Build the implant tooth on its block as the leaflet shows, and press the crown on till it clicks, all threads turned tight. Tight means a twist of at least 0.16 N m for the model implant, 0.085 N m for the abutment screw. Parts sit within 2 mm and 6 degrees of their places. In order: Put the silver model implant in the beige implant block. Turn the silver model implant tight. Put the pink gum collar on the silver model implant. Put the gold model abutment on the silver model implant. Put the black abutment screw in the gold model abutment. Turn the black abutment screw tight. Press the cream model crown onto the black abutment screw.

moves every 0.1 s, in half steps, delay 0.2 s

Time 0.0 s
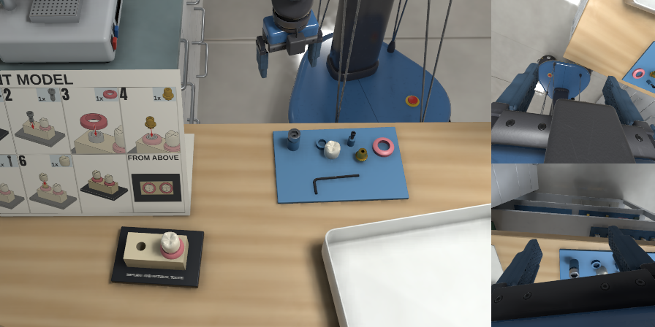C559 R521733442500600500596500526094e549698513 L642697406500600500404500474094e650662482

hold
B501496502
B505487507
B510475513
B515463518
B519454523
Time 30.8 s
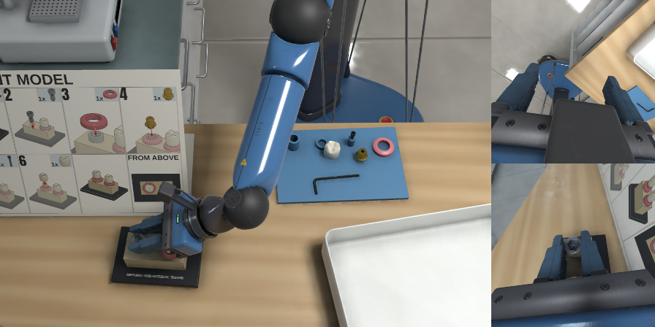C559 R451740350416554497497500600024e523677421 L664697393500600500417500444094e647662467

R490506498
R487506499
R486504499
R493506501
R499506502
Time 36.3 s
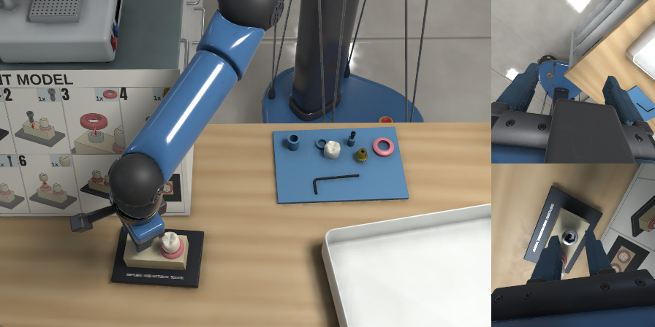C559 R453737350486599505443488581035e502660414 L664697392500600500417500444094e647662467

R499500502497494490500
hold
hold
hold
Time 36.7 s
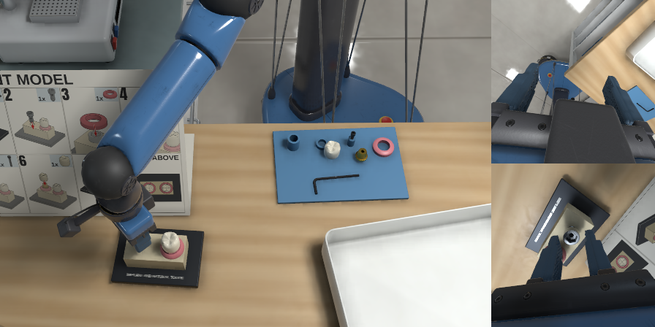C559 R452737350499600501434499576035e495651411 L664697392500600500417500444094e647662467

R500500500
hold
hold
R500498500498498499500
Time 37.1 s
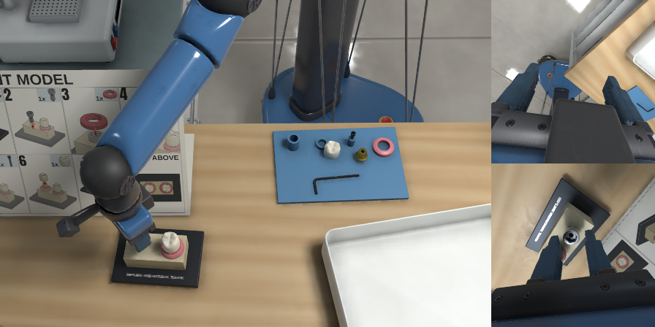C559 R452738350500600501435499576035e495650411 L664697392500600500417500444094e647662467

hold
R501506503500500500500
R501514503
R504514501
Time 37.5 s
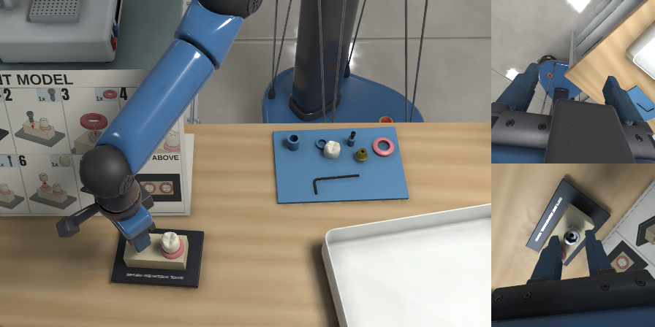C559 R452738350500600500434500575035e495651411 L664697392500600500417500444094e647662467

R502506501
R500502500
Re505506504
hold
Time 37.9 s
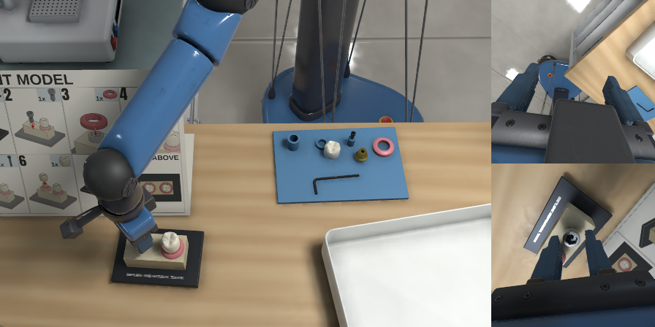C559 R453740350500600500434500575035e494648410 L664697392500600500417500444094e647662467

hold
hold
hold
hold
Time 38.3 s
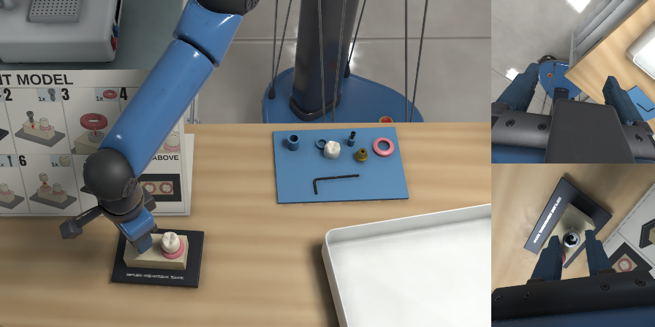C559 R453740350500600500434500575035e495649410 L664697392500600500417500444094e647662466

R502500501
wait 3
R500500500e503494499
R502502501e499492497
Re501494498
R500500500
hold
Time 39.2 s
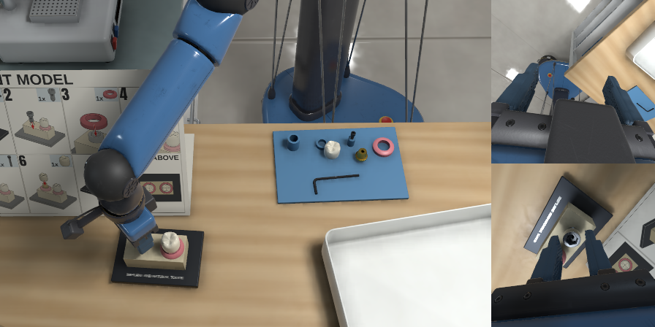C559 R453740350500600500434500575035e495648410 L664697392500600500417500444094e647662466

hold
R500500500
Re505506504
hold
hold
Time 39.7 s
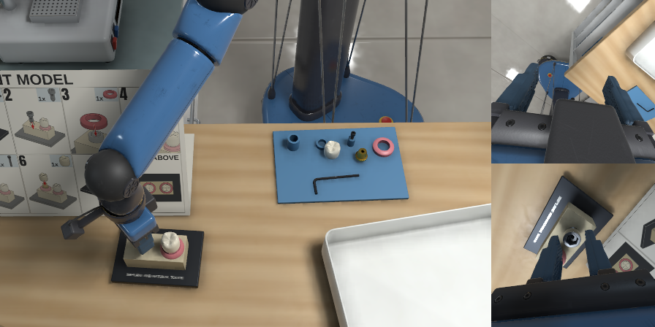C559 R453741350500600500434500575035e495648410 L664697392500600500417500444094e647662466

hold
hold
R499502502
R501504503
hold
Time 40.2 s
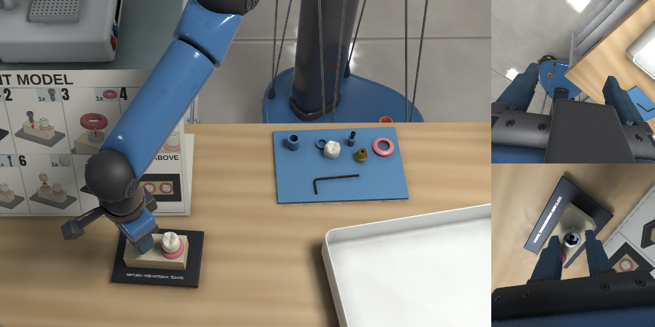C559 R453741350500600500434500575035e495648410 L664697392500600500417500444094e647662466

hold
R500498500499500502500
Re500504500
hold
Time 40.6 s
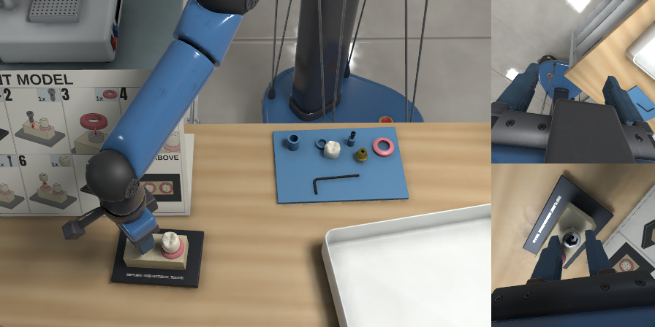C559 R453741350500600500434500575035e495649410 L664697392500600500417500444094e647662466

R500500500
hold
hold
hold
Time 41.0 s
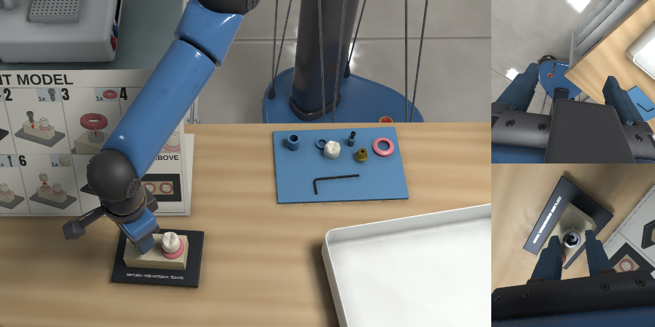C559 R453741350499600500434499575035e495648410 L664697392500600500417500444094e647662467

R499500502
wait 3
R500490500e508530512
R500478500e516554524
R502482501
hold
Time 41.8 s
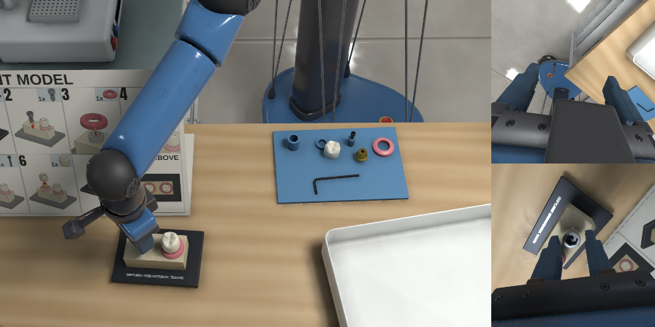C559 R453741350499600500434499575035e496651411 L664697392500600500417500444094e647662467

hold
hold
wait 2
R501500503
R507500505 B500497501
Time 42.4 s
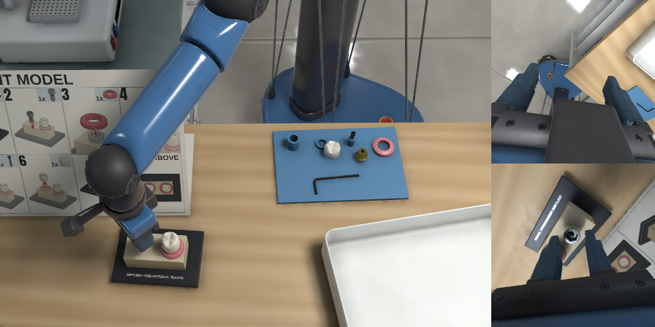C559 R454738350499600500434499575035e497656413 L664697392500600500417500444094e647662467

R513500505 B499494501
R516500504 B498491500
R519502507 B497489500
R522502511 B497487500
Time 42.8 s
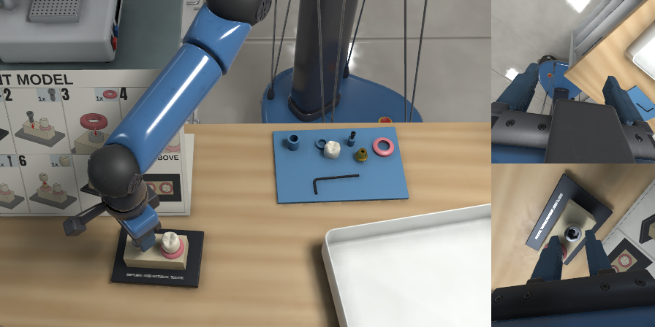C559 R455738350499600500434499575035e498659414 L663697392500600500417500443094e646662466

R523502512 B497487500
R523500512 B498487500
R524498510 B498488500
R520498508 B498489500
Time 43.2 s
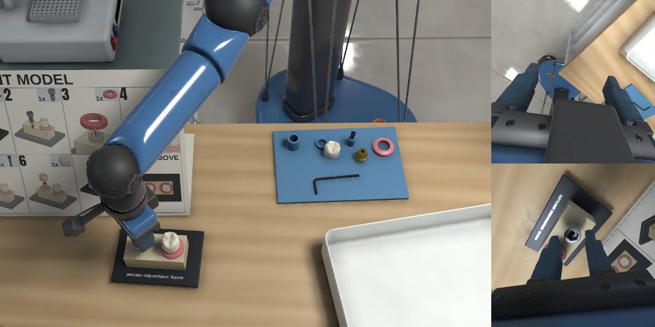C559 R454739350499600500434499575035e498668417 L657697390500600500417500444094e640662464

R517500507 B498492500
R511498504 B499495500
R505498504
hold
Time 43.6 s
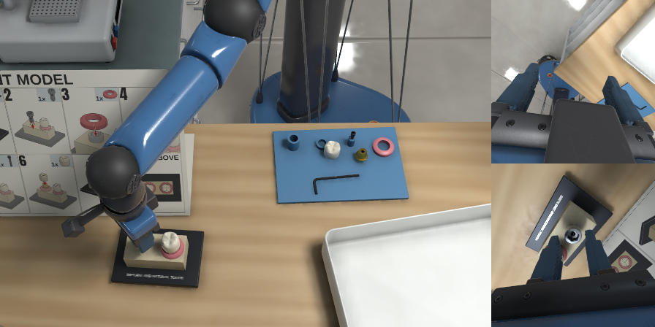C559 R454739350499600500434499575035e496673418 L653697387500600500417500444094e636662462

hold
hold
hold
hold
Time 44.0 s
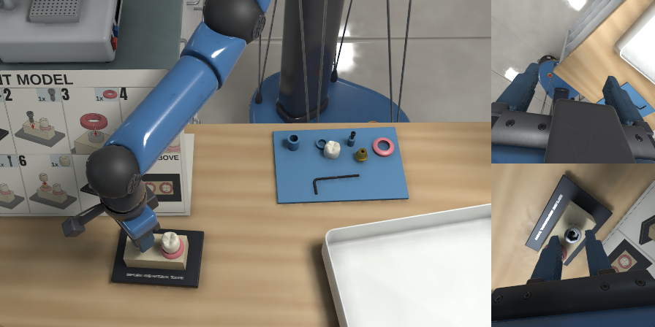C559 R454738350499600500434499575035e496673418 L653697388500600500417500444094e635662462

R496510499
R496518499
R494520498
R496518499
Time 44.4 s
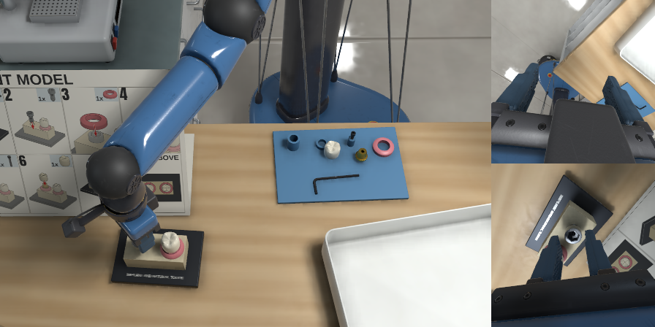C559 R454740350499600500434499575035e496672417 L653697387500600500417500444094e635662462

R498510499
hold
hold
R499500502500500500485
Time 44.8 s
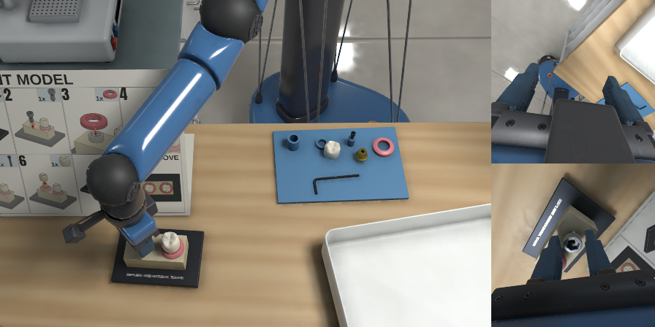C559 R453743350499600500434499575035e495671416 L653697387500600500417500444094e635662462

hold
hold
hold
hold
hold
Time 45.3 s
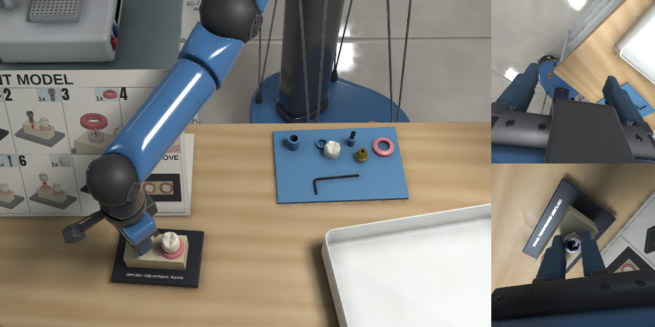C559 R453743350499600500434499575025e495671417 L653697388500600500417500444094e635662462

R500498500500508500493
R500498500500546500500
R498500499500586500504
R498500499500602500500
R498500499497606501500
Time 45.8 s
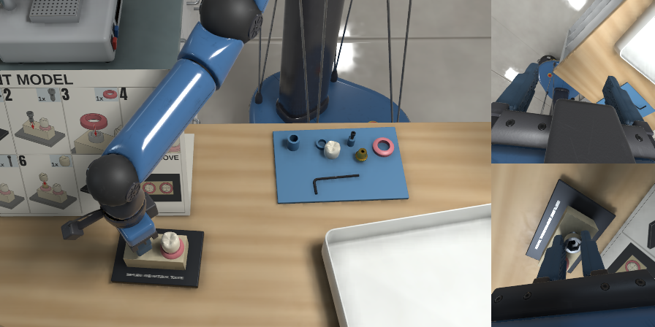C559 R453743350499600500447500585024e495671416 L653697387500600500417500444094e635662462

R498500499497606501500
R498500499500606500500
R498500499498608499500
R498500499497606501500
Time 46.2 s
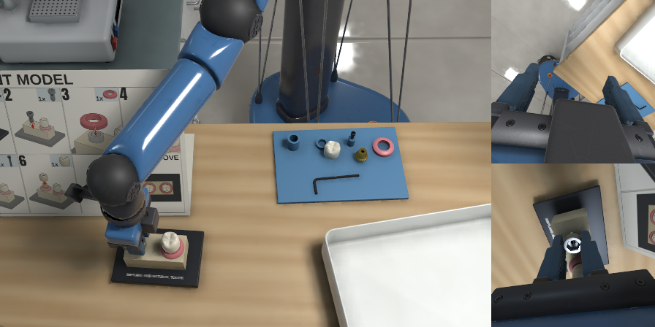C559 R453743350499600500533500594024e495670416 L653697388500600500417500444094e636662462

R498500499499606502500
R498500499500606500500
R498500499497608501500
R498500499497608501500
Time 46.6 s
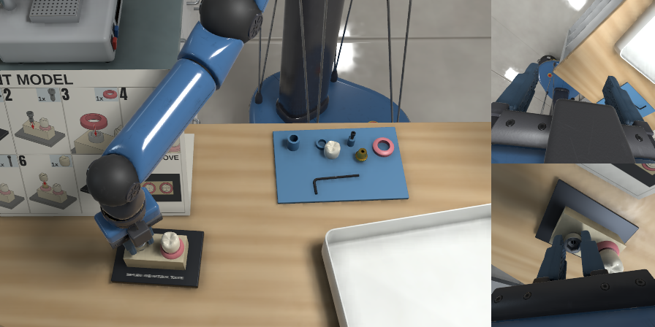C559 R453743350499600501592501540024e495670416 L653697388500600500417500444094e635662462

R498500499498606499500
R498500499498606499500
R498500499499606502500
R498500499499606502500
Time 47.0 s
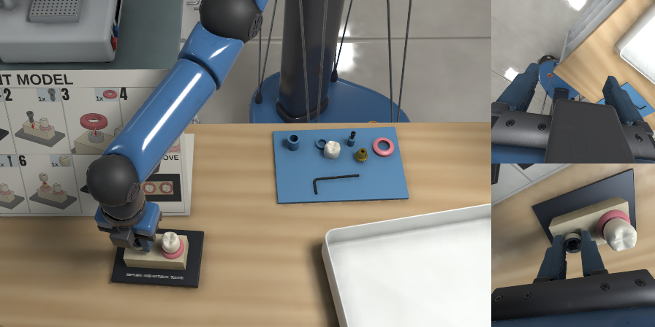C559 R453744350499600500595501469024e495670416 L653697388500600500417500444094e635662462

R498500499498606499500
R498500499497606501500
R498500499497606501500
R498500499498606499500
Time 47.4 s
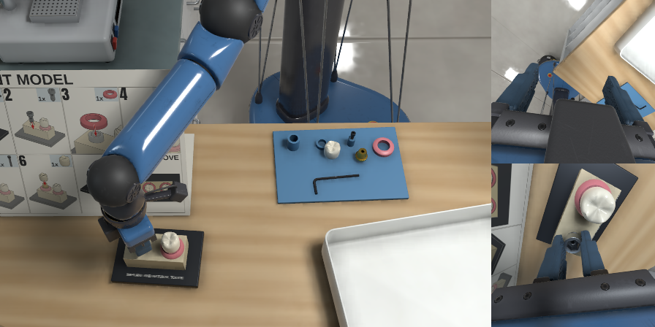C559 R453744350499600500543501410024e495670416 L653697388500600500417500444094e635662462

R498500499498608499500
R498500499499606502500
R498500499499606502500
R498500499497606501500
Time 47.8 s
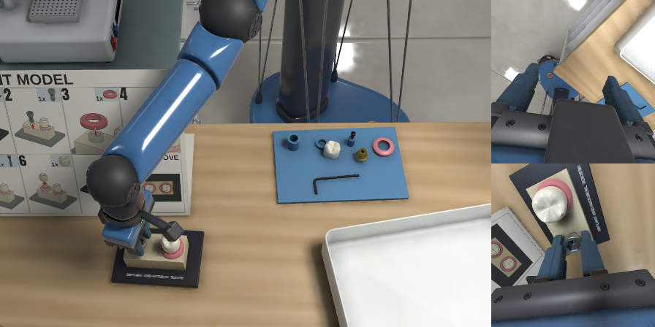C559 R453744350500600500463500407024e495670416 L653697388500600500417500444094e635662462

R497500501497606501500
R497500501497606501500
R498500499499606502500
R498500499499600502510
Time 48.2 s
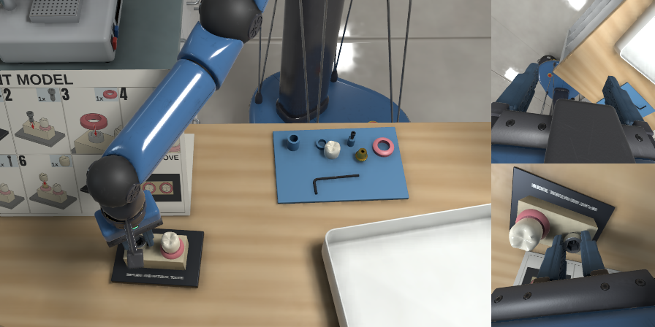C559 R453744350499600500407500464024e495670416 L653697388500600500417500444094e635662462

R498500499497562501509
hold
R499500502500502500500
R502500501502492501500
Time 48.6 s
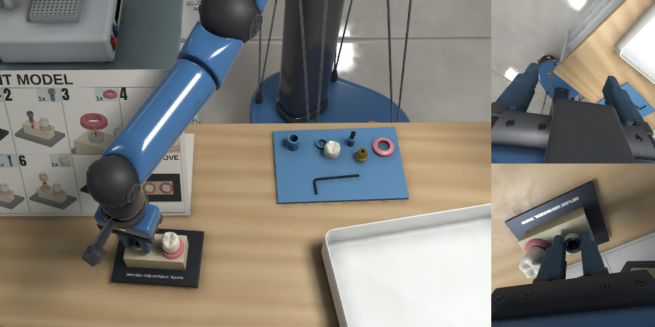C559 R453744349499600500405499530031e495670416 L653697388500600500417500444094e635662462

R502498501502454501500
R500498500500414500500
R499500502500396500500
R499500502500392500500
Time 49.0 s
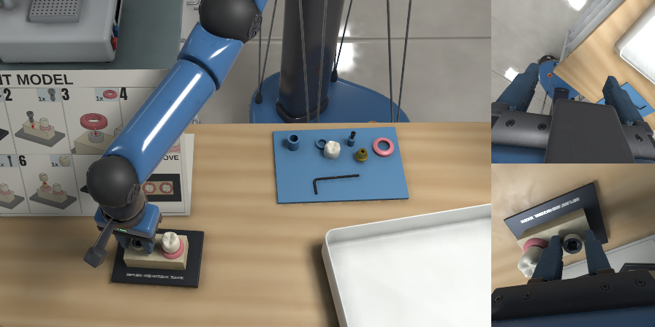C559 R453744349499600500401499516033e495670416 L653697387500600500417500444094e635662462

R500500500502392501500
R500500500502394501500
R500498500501394498500
R500498500501392498500
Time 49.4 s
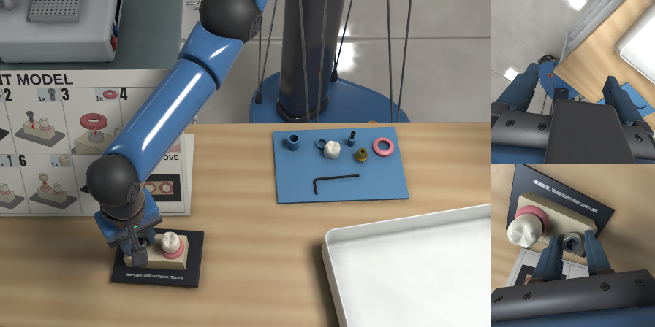C559 R453744350499600500421499439033e495670416 L653697388500600500417500444094e635662462

R500498500502392501500
R502500501502394501500
R501500503500394500500
R499500502500392500500
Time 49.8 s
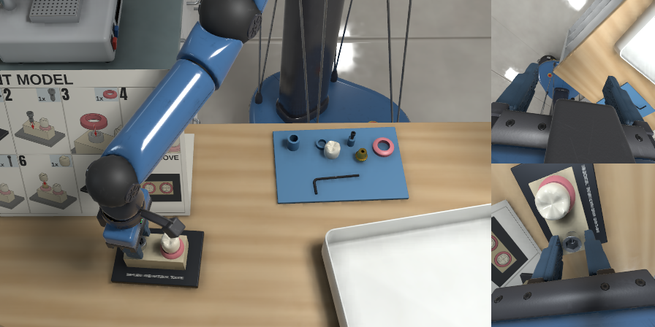C559 R453744349499600500491500400033e495670416 L653697387500600500417500444094e635662462

R500500500502392501500
R500498500502394501500
R500498500500394500500
R500500500501392498500
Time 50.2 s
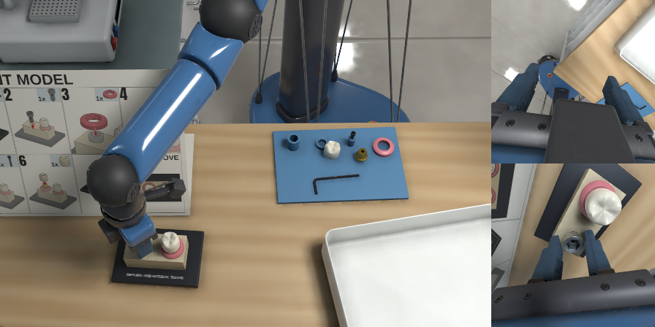C559 R453744350499600500567501426033e495670416 L653697388500600500417500444094e635662462

R499500502502392501500
R500498500502394501500
R502500501502394501500
R500498500500392500500
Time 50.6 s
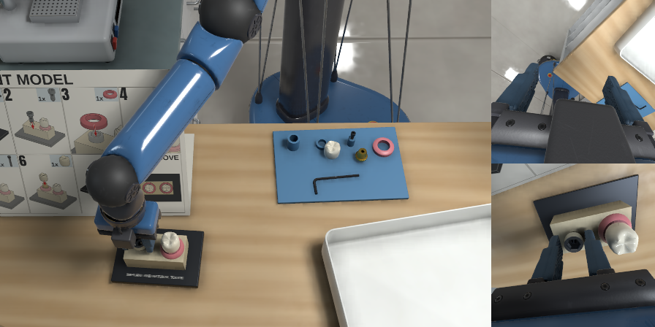C559 R453744349499600500600501500033e495670416 L653697387500600500417500444094e635662462

R499500502500394500500
R500498500500394500500
R500498500502392501500
R500500500502392501500
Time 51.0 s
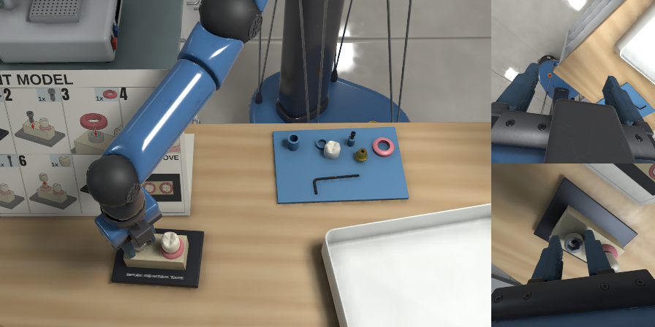C559 R453744350499600500561501580033e495671416 L653697387500600500417500444094e635662462

R500500500500394500500
R500498500500394500500
R499498502502392501500
R499500502502400501500
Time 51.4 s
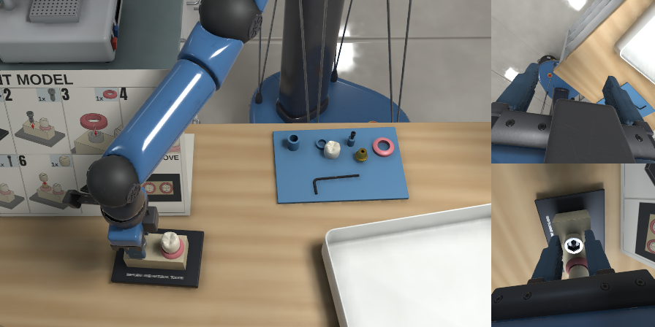C559 R453744349499600500492500600033e495670416 L653697387500600500417500444094e635662462

R500500500500438500500
hold
hold
hold
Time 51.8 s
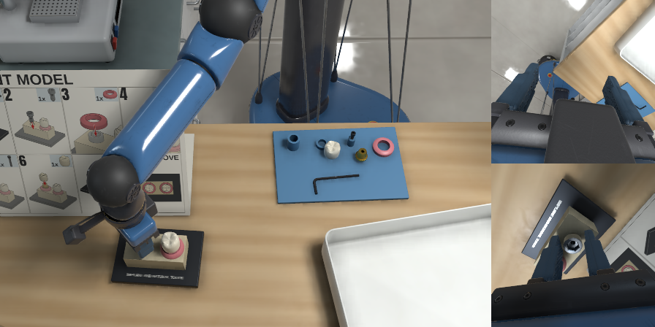C559 R453744349499600500431499572033e495670416 L653697388500600500417500444094e635662462

R500500500500500500500
R500500500500500500487
R500498500
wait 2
R501500503500500500492
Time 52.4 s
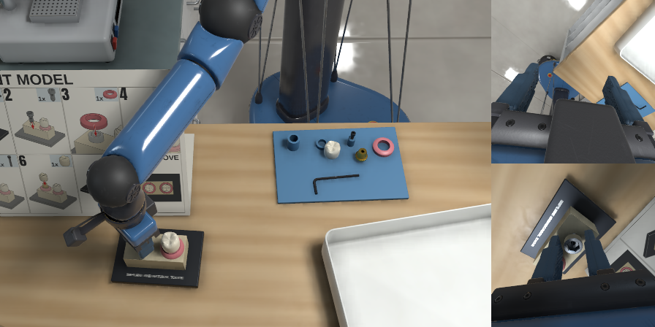C559 R453744349499600500431499572029e495670416 L653697388500600500417500444094e635662462

hold
R501500503500508500500
R501500503500546500500
R501500503500586500500
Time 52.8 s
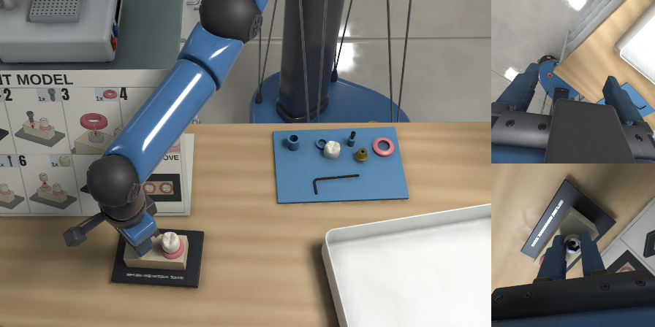C559 R453744349499600500431499572024e495671416 L653697387500600500417500444094e635662462

R501500503498604499500
R502500501498608499500
R500500500498608499500
R500500500498606499500
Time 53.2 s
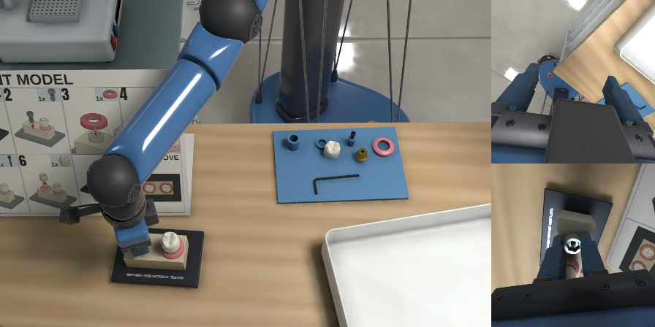C559 R453744350499600500489500599024e495671416 L653697387500600500417500444094e635662462

R500500500498606499500
R501500498498608499500
R501500498498608499500
R501500498497608501500
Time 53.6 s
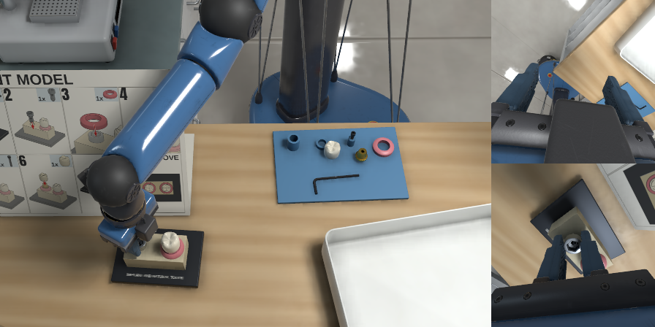C559 R453744350499600500557500582024e495670416 L653697388500600500417500444094e635662462

R499500497497608501500
R499500497497606501500
R499500497497606501500
R497500497497606501500
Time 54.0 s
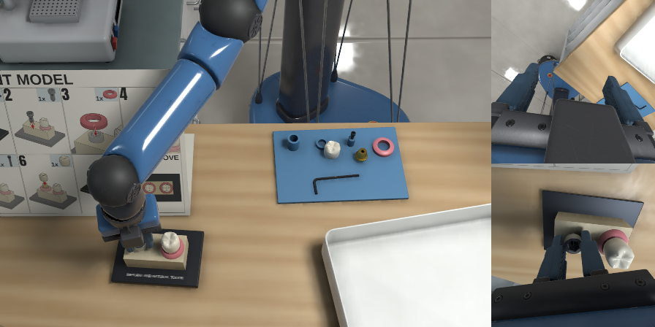C559 R453744350499600501600501502024e495670416 L653697388500600500417500444094e636662462

R497500497497608501500
R497500497497608501500
R497500497497608501500
R497500497497608501500
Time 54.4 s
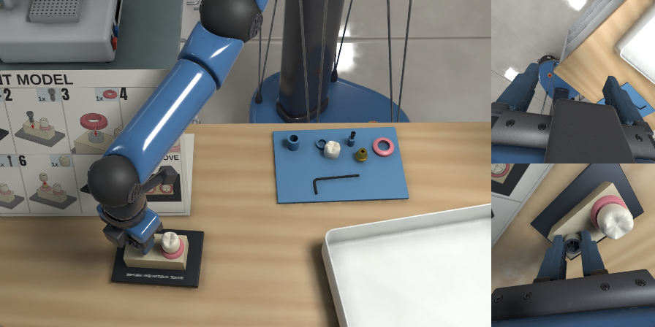C559 R453744350499600500577501436024e495670416 L653697388500600500417500444094e636662462

R496500499497608501500
R496500499497606501500
R496500499497606501500
R496500500497608501500
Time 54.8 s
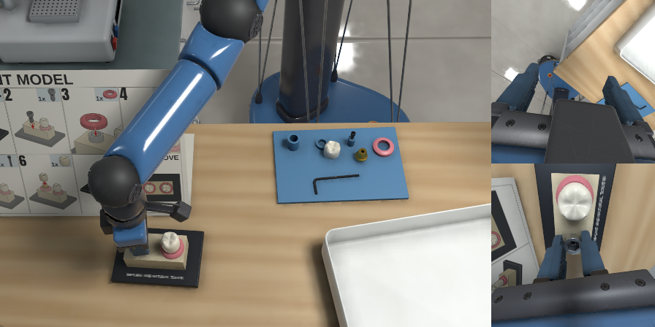C559 R453744350499600500504500400024e495670416 L653697388500600500417500444094e636662462

R496500500497608501500
R496500500497608501500
R497500501497608501500
R497500501499606502500
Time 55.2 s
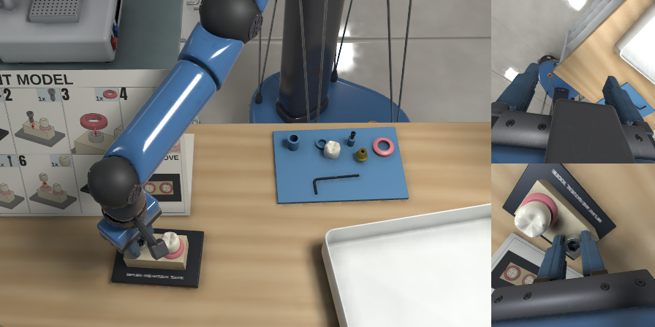C559 R453744349499600500422500437024e495670416 L653697387500600500417500444094e635662462

R497500503500606500500
R497500503500600500510
R499500504499562502509
R499500502499520502500
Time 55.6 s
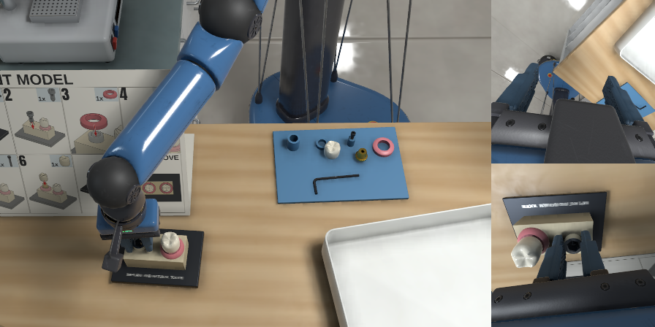C559 R453745349500600500400500504024e495670416 L653697387500600500417500444094e635662462

hold
R500498500500492500500
R500498500500454500500
R500498500502414501500
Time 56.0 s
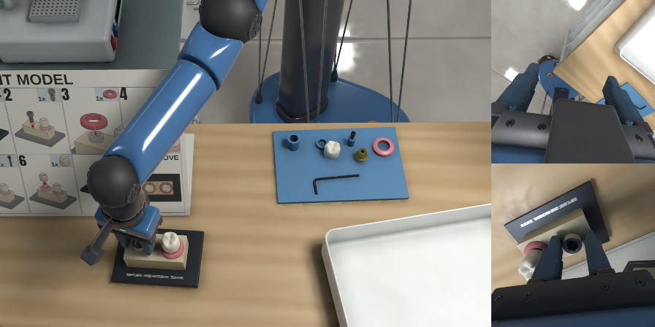C559 R453745350499600500405499531033e495670416 L653697387500600500417500444094e635662462

R500500500502396501500
R500500500500392500500
R499500502501392498500
R499498502503394499500
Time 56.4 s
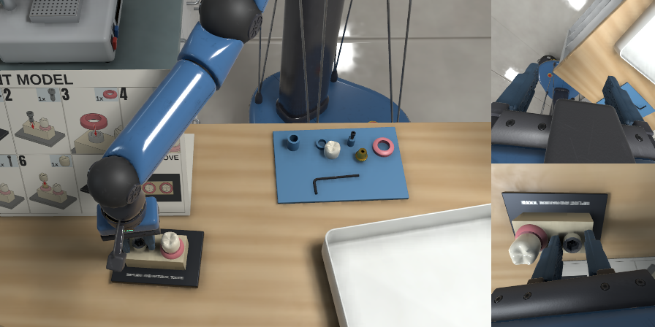C559 R453745349499600500403499476033e495670416 L653697387500600500417500444094e635662462

R500498500502394501500
R502500501500392500500
R502500501500392500500
R500500500500394500500
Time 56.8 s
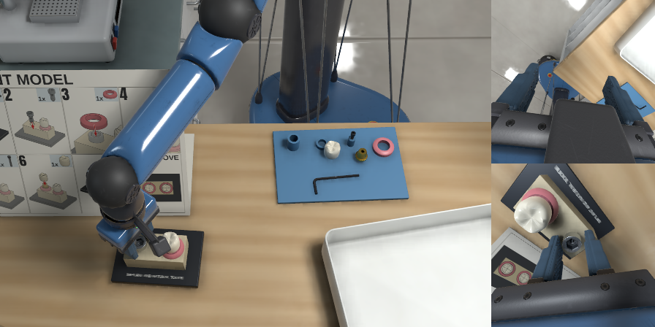C559 R453744349499600500452500412033e495670416 L653697388500600500417500444094e635662462

R500498500502394501500
R499498502502394501500
R500500500500392500500
R500500500500392500500
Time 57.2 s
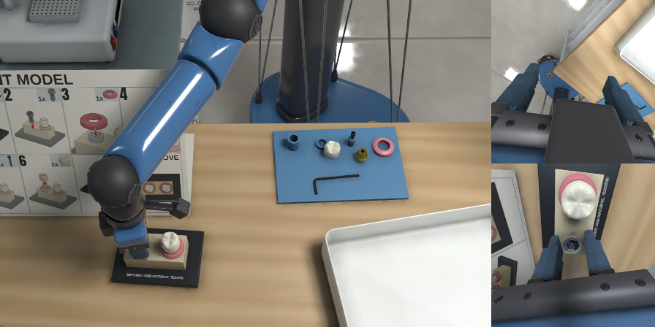C559 R453745349499600500532500405033e495670416 L653697387500600500417500444094e635662462

R500498500502394501500
R499498502502394501500
R500498500502392501500
R500500500502392501500
